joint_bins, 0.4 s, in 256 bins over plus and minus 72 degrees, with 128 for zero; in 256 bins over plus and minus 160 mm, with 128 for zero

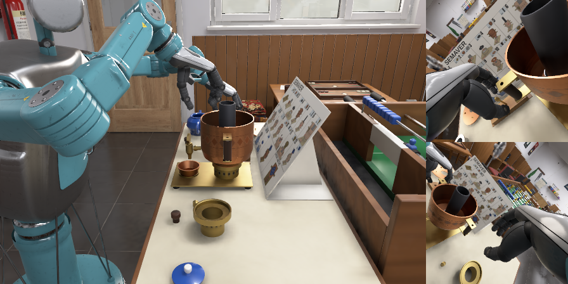R joints 115 40 -67 115 74 -89 54, 540 -110 307, 8 4 -100, 94 34 8, 37, tips 15 21 124, 24 73 125, 7 73 125. L joints 93 51 -69 113 52 -81 59, 604 214 162, 6 -2 -100, -100 2 -6, 38, tips 14 -21 124, 24 -73 126, 6 -73 125. Torso joints 152. Base. Camera 592 -862 529, -3 92 -40, 100 3 -1

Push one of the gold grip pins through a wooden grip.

128 128 128 128 128 128 128 100 128 128 128 128 128 128 128 128 128 132 131 134 115 150 140 89 100 128 128 128 128 128 128 128 128 128 128 128 128 128
